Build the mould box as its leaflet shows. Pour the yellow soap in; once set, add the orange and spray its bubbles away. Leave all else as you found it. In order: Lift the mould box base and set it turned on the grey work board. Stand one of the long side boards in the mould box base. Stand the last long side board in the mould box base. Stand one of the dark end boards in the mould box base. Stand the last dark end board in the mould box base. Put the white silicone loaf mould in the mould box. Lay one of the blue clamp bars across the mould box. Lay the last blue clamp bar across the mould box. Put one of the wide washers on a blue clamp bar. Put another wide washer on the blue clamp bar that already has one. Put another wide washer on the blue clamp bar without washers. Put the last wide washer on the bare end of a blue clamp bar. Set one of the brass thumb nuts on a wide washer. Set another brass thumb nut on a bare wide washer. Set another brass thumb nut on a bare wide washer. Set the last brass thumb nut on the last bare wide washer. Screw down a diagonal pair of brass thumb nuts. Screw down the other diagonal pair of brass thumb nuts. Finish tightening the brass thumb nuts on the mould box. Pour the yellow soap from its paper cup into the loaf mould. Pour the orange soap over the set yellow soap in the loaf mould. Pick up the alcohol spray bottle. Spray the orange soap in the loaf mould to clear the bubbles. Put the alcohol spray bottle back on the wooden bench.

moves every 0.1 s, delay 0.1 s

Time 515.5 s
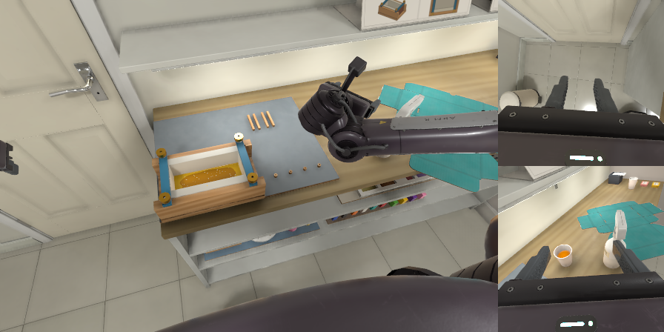C554 R569599379563534570575500433096e607555304 L374603322465587534592526528039e372535230 E484554

hold
hold
hold
hold
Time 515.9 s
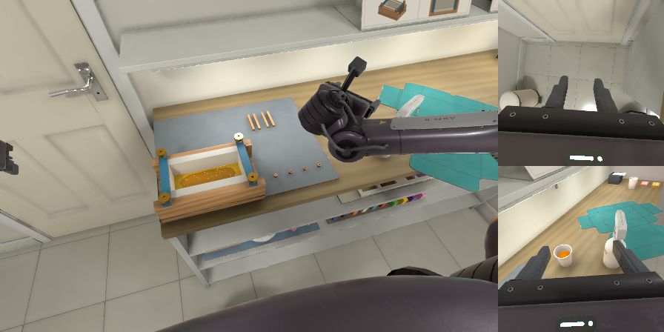C554 R569599379563534570575500433096e607555304 L374603322465587534592526528039e372535230 E484554

hold
hold
hold
hold
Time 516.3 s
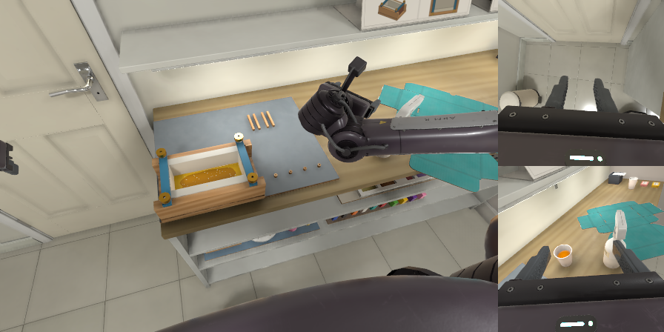C554 R569599379563534570575500433096e607555304 L374603322465587534592526528039e372535230 E484554

hold
hold
hold
hold
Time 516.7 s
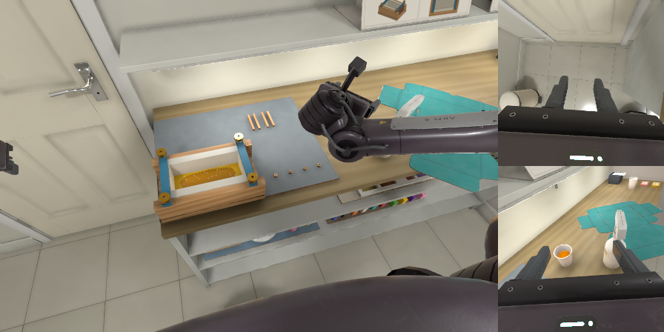C554 R569599379563534570575500433096e607555304 L374603322465587534592526528039e372535230 E484554

hold
hold
hold
hold
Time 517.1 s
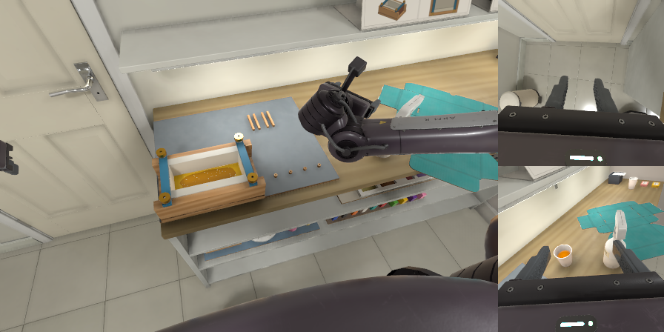C554 R569599379563534570575500433096e607555304 L374603322465587534592526528039e372535230 E484554

hold
hold
hold
hold
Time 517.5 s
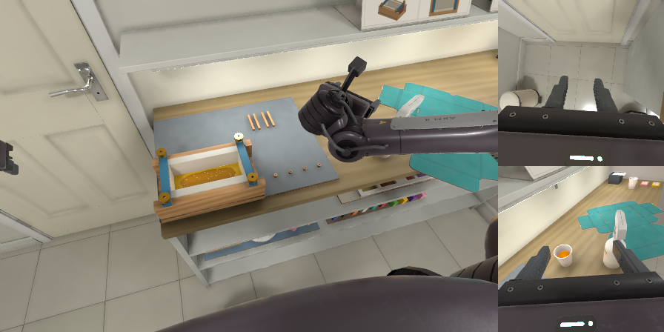C554 R569599379563534570575500433096e607555304 L374603322465587534592526528039e372535230 E484554

hold
hold
hold
hold
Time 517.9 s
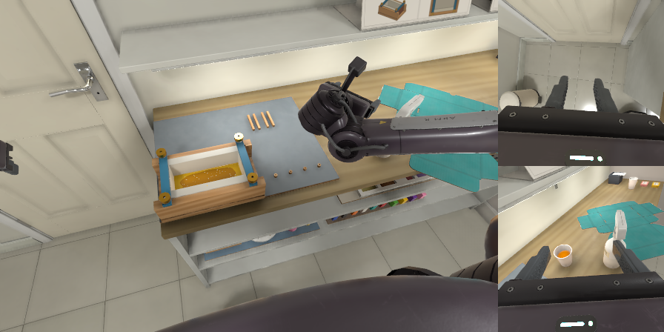C554 R569599379563534570575500433096e607555304 L374603322465587534592526528039e372535230 E484554

hold
hold
hold
hold
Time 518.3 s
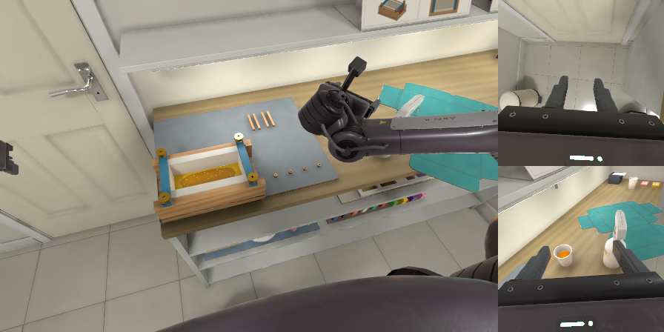C554 R569599379563534570575500433096e607555304 L374603322465587534592526528039e372535230 E484554

hold
hold
hold
hold
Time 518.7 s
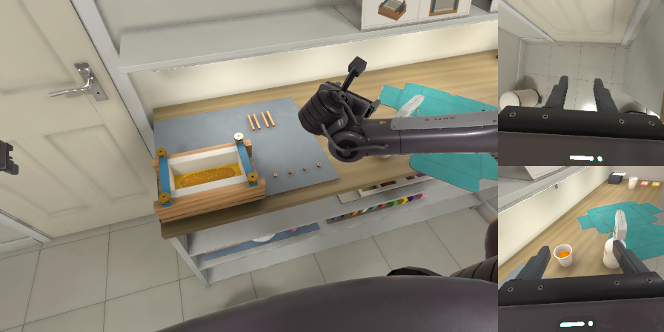C554 R569599379563534570575500433096e607555304 L374603322465587534592526528039e372535230 E484554

hold
hold
hold
hold
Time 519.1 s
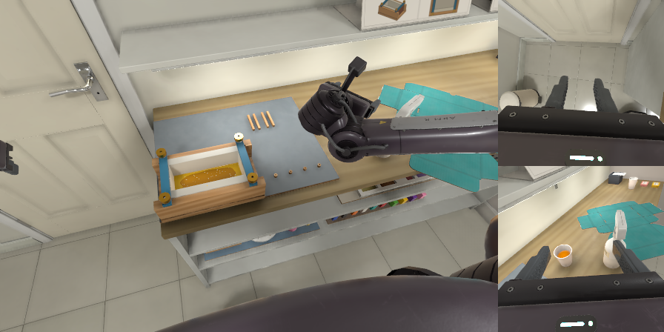C554 R569599379563534570575500433096e607555304 L374603322465587534592526528039e372535230 E484554

hold
hold
hold
hold
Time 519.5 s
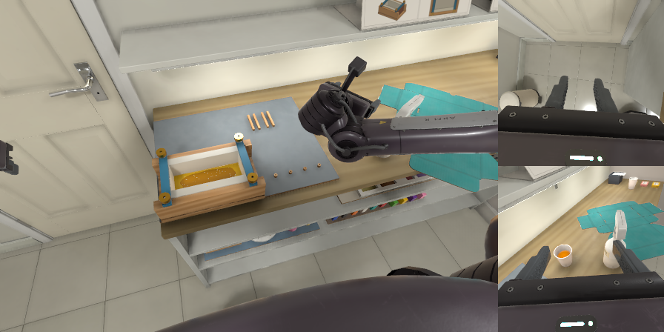C554 R569599379563534570575500433096e607555304 L374603322465587534592526528039e372535230 E484554

hold
hold
hold
hold
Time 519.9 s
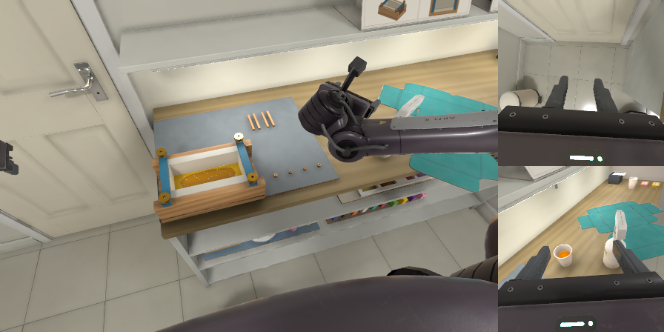C554 R569599379563534570575500433096e607555304 L374603322465587534592526528039e372535230 E484554

hold
hold
hold
hold
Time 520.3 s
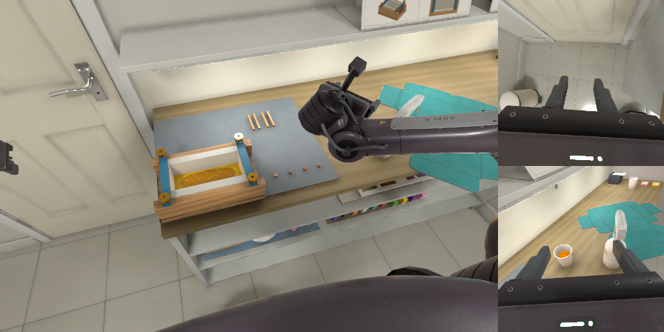C554 R569599379563534570575500433096e607555304 L374603322465587534592526528039e372535230 E484554

hold
hold
hold
hold
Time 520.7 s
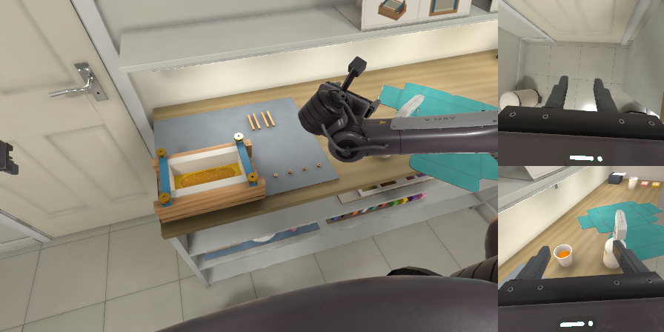C554 R569599379563534570575500433096e607555304 L374603322465587534592526528039e372535230 E484554

hold
hold
hold
hold
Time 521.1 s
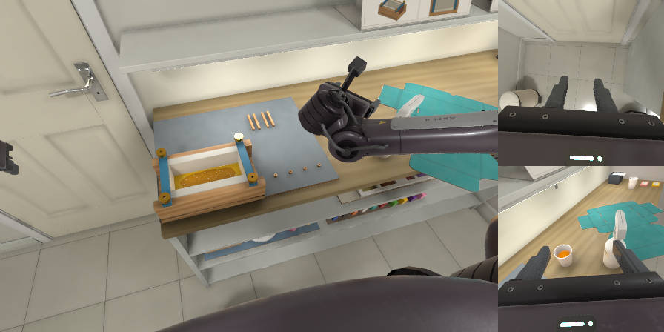C554 R569599379563534570575500433096e607555304 L374603322465587534592526528039e372535230 E484554

hold
hold
hold
hold
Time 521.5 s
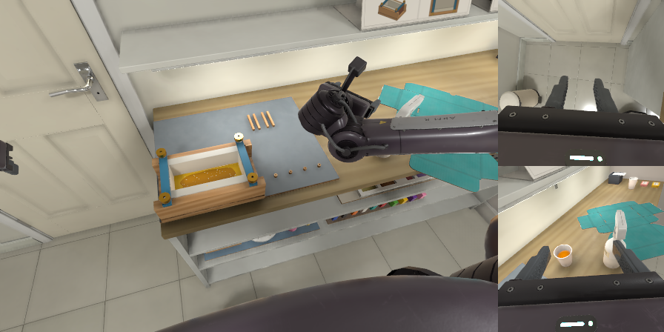C554 R569599379563534570575500433096e607555304 L374603322465587534592526528039e372535230 E484554

hold
hold
hold
hold
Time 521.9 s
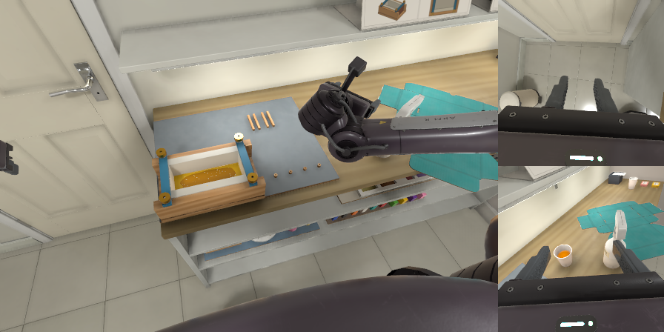C554 R569599379563534570575500433096e607555304 L374603322465587534592526528039e372535230 E484554

hold
hold
hold
hold
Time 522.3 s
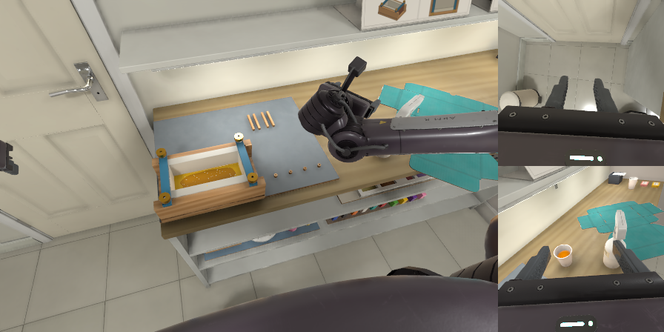C554 R569599379563534570575500433096e607555304 L374603322465587534592526528039e372535230 E484554

hold
hold
hold
hold
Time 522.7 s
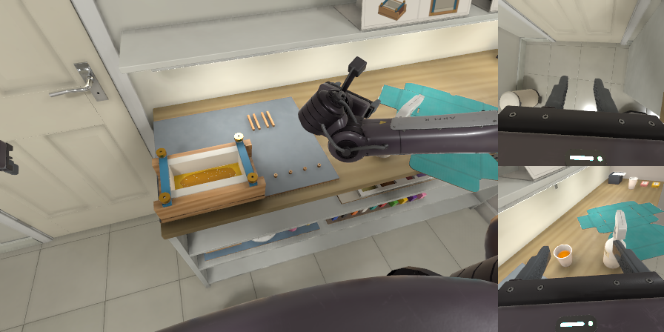C554 R569599379563534570575500433096e607555304 L374603322465587534592526528039e372535230 E484554

hold
hold
hold
hold
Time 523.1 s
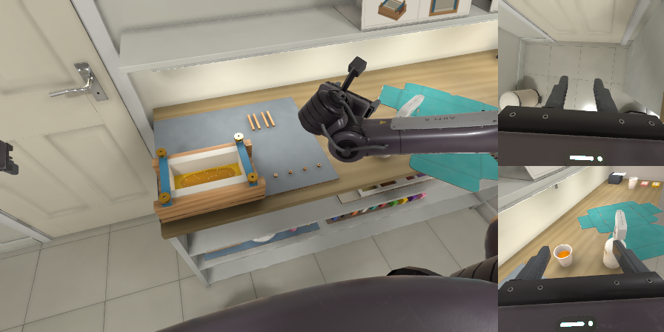C554 R569599379563534570575500433096e607555304 L374603322465587534592526528039e372535230 E484554

hold
hold
hold
hold
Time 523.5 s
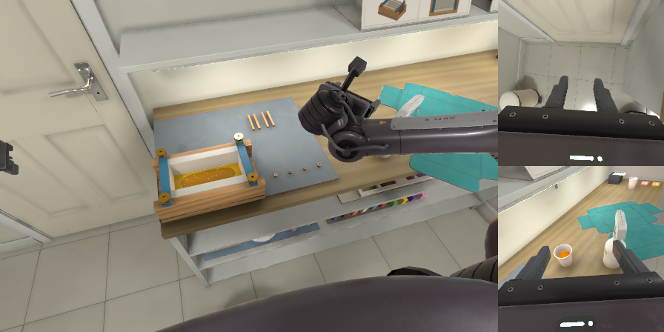C554 R569599379563534570575500433096e607555304 L374603322465587534592526528039e372535230 E484554

hold
hold
hold
hold
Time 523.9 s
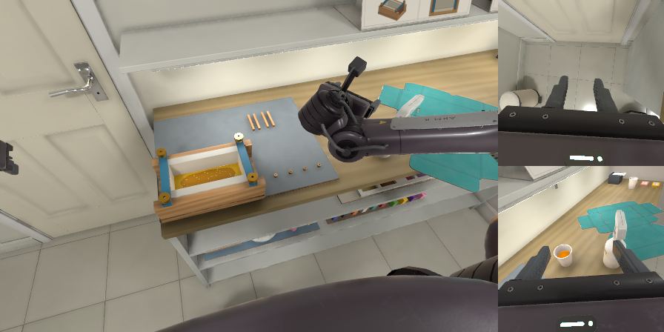C554 R569599379563534570575500433096e607555304 L374603322465587534592526528039e372535230 E484554

hold
hold
hold
hold
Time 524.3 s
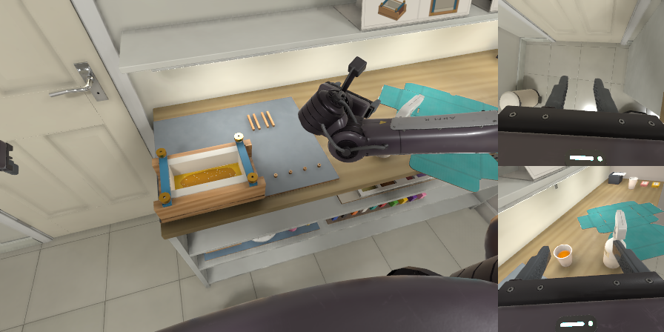C554 R569599379563534570575500433096e607555304 L374603322465587534592526528039e372535230 E484554

hold
hold
hold
hold
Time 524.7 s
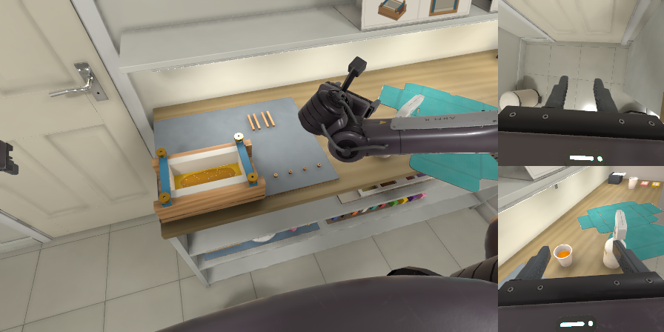C554 R569599379563534570575500433096e607555304 L374603322465587534592526528039e372535230 E484554

hold
hold
hold
hold
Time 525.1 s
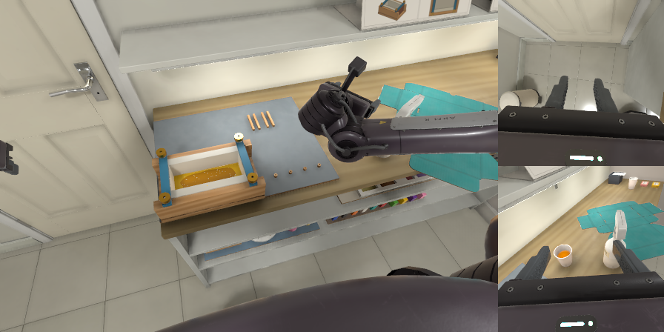C554 R569599379563534570575500433096e607555304 L374603322465587534592526528039e372535230 E484554

hold
hold
hold
hold
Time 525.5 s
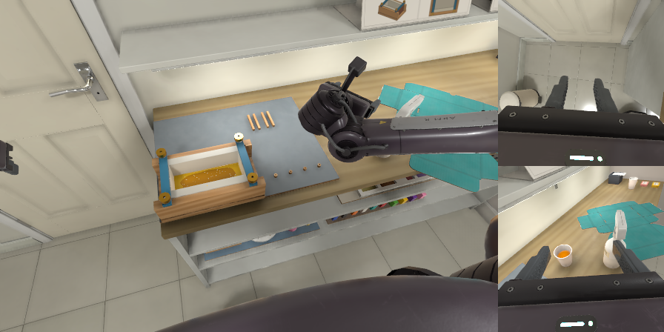C554 R569599379563534570575500433096e607555304 L374603322465587534592526528039e372535230 E484554

hold
hold
hold
hold
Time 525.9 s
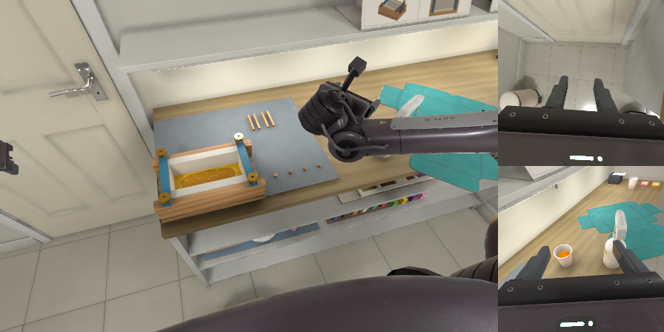C554 R569599379563534570575500433096e607555304 L374603322465587534592526528039e372535230 E484554

hold
hold
hold
hold
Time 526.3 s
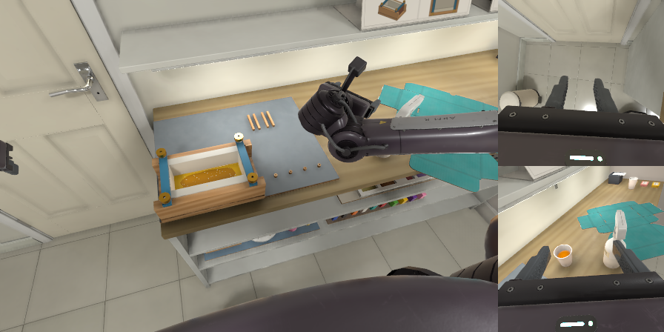C554 R569599379563534570575500433096e607555304 L374603322465587534592526528039e372535230 E484554

hold
hold
hold
hold
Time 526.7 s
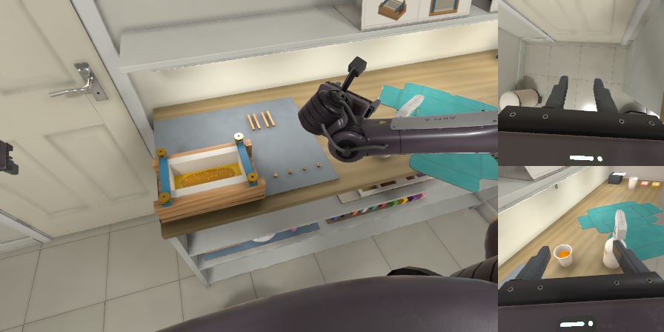C554 R569599379563534570575500433096e607555304 L374603322465587534592526528039e372535230 E484554

hold
hold
hold
hold
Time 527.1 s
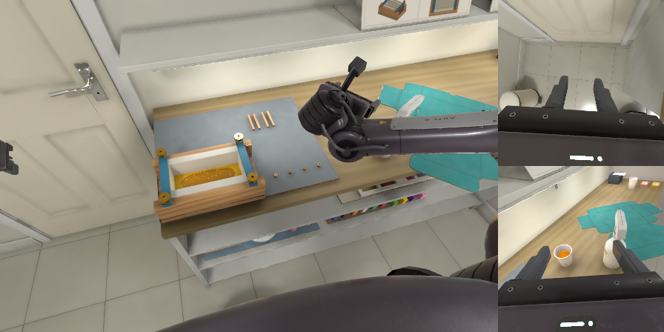C554 R569599379563534570575500433096e607555304 L374603322465587534592526528039e372535230 E484554

hold
hold
hold
hold
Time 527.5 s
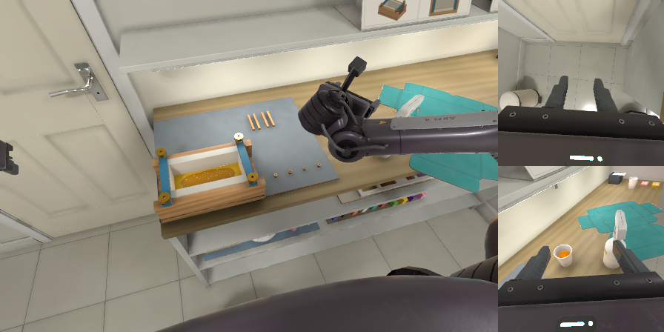C554 R569599379563534570575500433096e607555304 L374603322465587534592526528039e372535230 E484554

hold
hold
hold
hold
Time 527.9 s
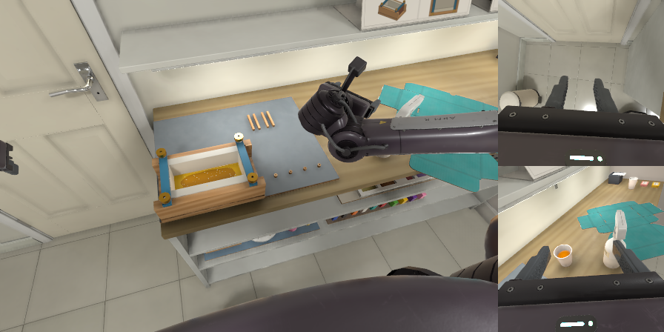C554 R569599379563534570575500433096e607555304 L374603322465587534592526528039e372535230 E484554

hold
hold
hold
hold
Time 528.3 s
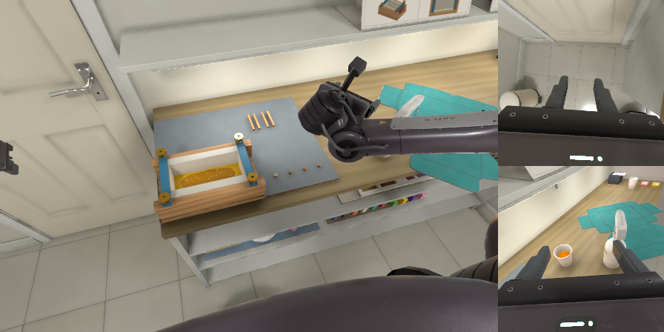C554 R569599379563534570575500433096e607555304 L374603322465587534592526528039e372535230 E484554

hold
hold
hold
hold
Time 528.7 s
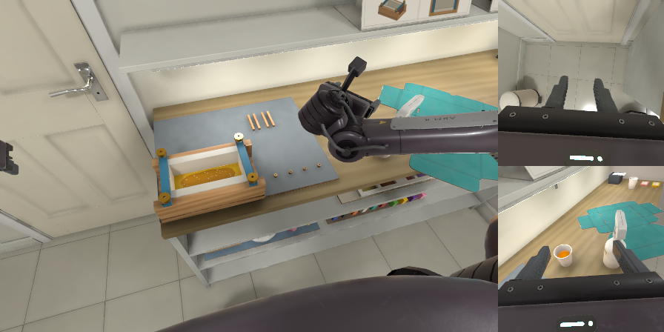C554 R569599379563534570575500433096e607555304 L374603322465587534592526528039e372535230 E484554

hold
hold
hold
hold
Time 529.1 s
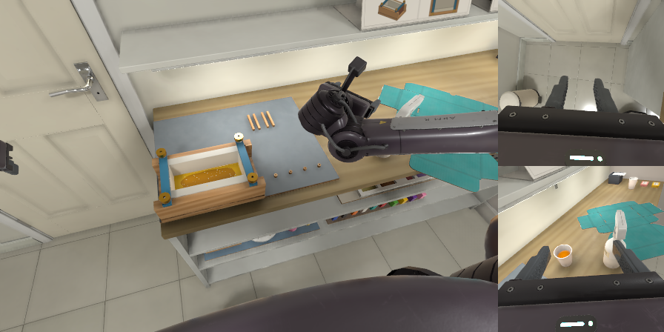C554 R569599379563534570575500433096e607555304 L374603322465587534592526528039e372535230 E484554

hold
hold
hold
hold
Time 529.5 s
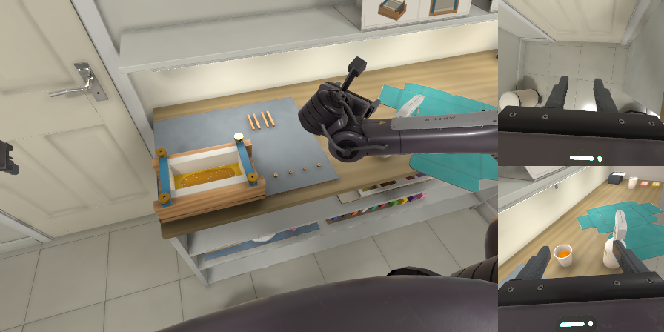C554 R569599379563534570575500433096e607555304 L374603322465587534592526528039e372535230 E484554

hold
hold
hold
hold
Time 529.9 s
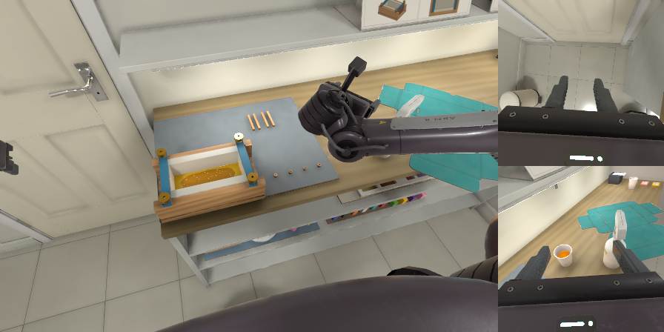C554 R569599379563534570575500433096e607555304 L374603322465587534592526528039e372535230 E484554

hold
hold
hold
hold
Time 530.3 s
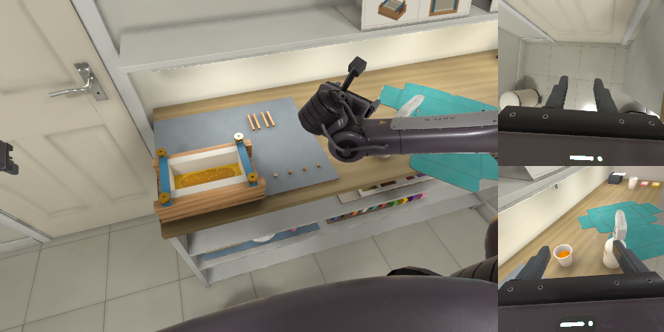C554 R569599379563534570575500433096e607555304 L374603322465587534592526528039e372535230 E484554

hold
hold
hold
hold
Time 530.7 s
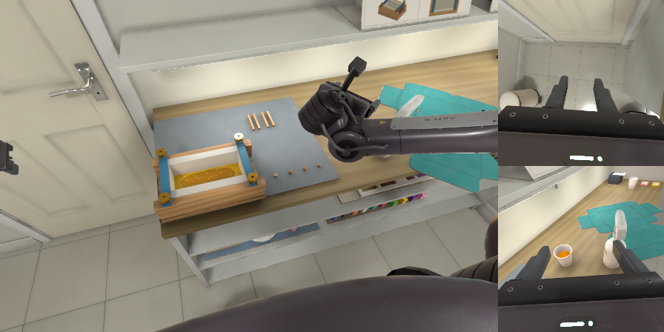C554 R569599379563534570575500433096e607555304 L374603322465587534592526528039e372535230 E484554

hold
hold
hold
hold
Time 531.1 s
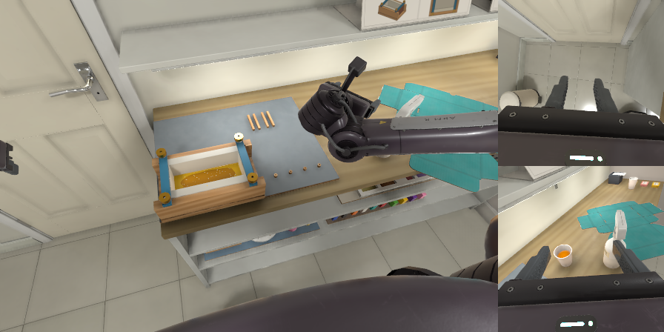C554 R569599379563534570575500433096e607555304 L374603322465587534592526528039e372535230 E484554

hold
hold
hold
hold
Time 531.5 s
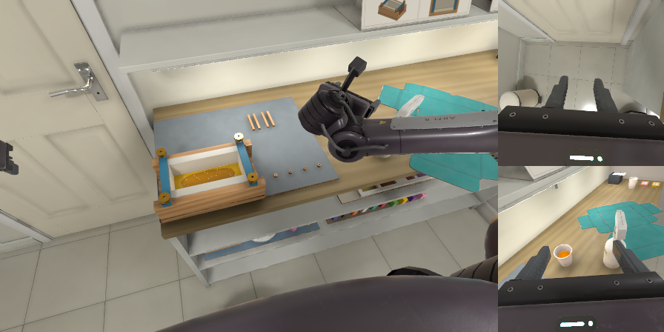C554 R569599379563534570575500433096e607555304 L374603322465587534592526528039e372535230 E484554

hold
hold
hold
hold
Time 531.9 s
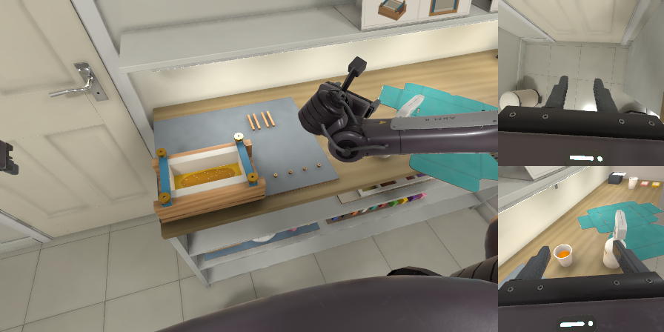C554 R569599379563534570575500433096e607555304 L374603322465587534592526528039e372535230 E484554

hold
hold
hold
hold
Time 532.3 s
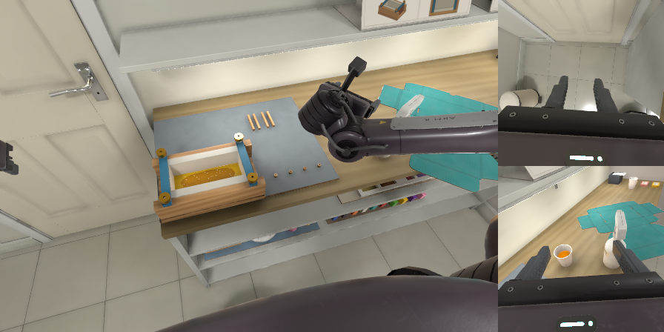C554 R569599379563534570575500433096e607555304 L374603322465587534592526528039e372535230 E484554

hold
hold
hold
hold
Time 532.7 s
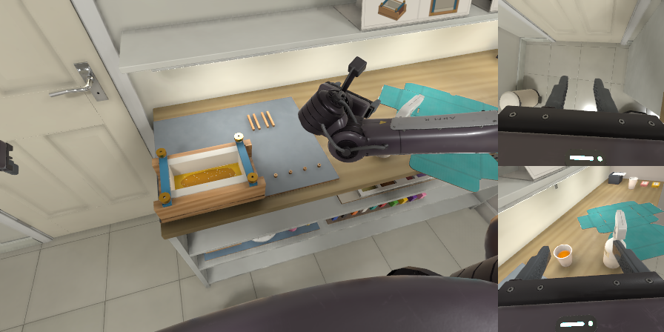C554 R569599379563534570575500433096e607555304 L374603322465587534592526528039e372535230 E484554

hold
hold
hold
hold
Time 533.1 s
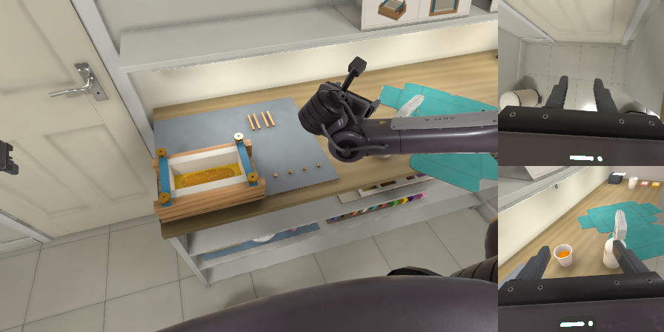C554 R569599379563534570575500433096e607555304 L374603322465587534592526528039e372535230 E484554

hold
hold
hold
hold
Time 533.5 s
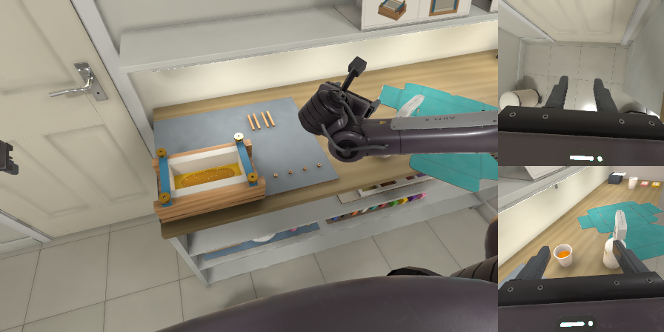C554 R569599379563534570575500433096e607555304 L374603322465587534592526528039e372535230 E484554

hold
hold
hold
hold
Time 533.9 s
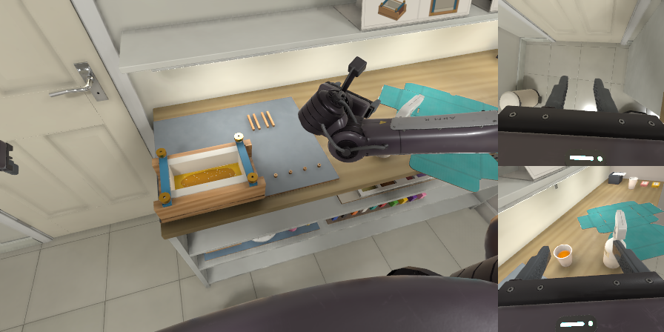C554 R569599379563534570575500433096e607555304 L374603322465587534592526528039e372535230 E484554

hold
hold
hold
hold
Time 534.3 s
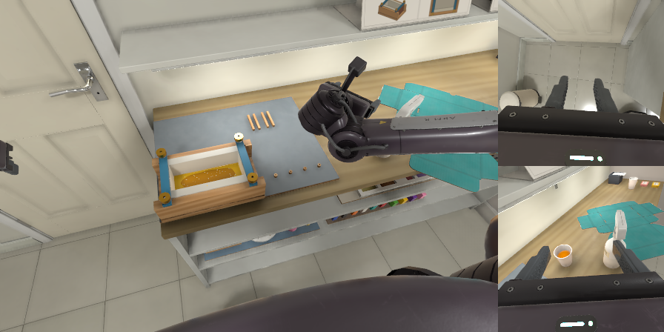C554 R569599379563534570575500433096e607555304 L374603322465587534592526528039e372535230 E484554

hold
hold
hold
hold
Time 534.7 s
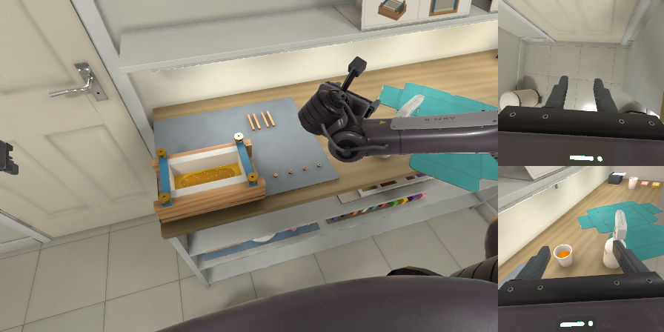C554 R569599379563534570575500433096e607555304 L374603322465587534592526528039e372535230 E484554

hold
hold
hold
hold
